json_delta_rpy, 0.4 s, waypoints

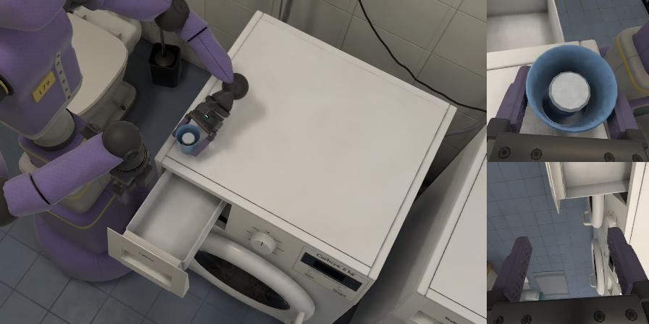R 362 -105 280, 0 0 -100, 0 100 0, 68. L 336 113 34, -25 -84 -47, -96 29 0, 60. Camera 701 -406 1352, -15 38 -91, 87 49 6

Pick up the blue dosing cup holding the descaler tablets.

{"right": {"position": {"x": 0.0, "y": -0.2, "z": -0.1}}, "left": {"position": {"x": -0.3, "y": 0.1, "z": -0.3}, "rotation": {"roll": -0.3, "pitch": -0.3, "yaw": -0.1}, "grip": 0.70}}
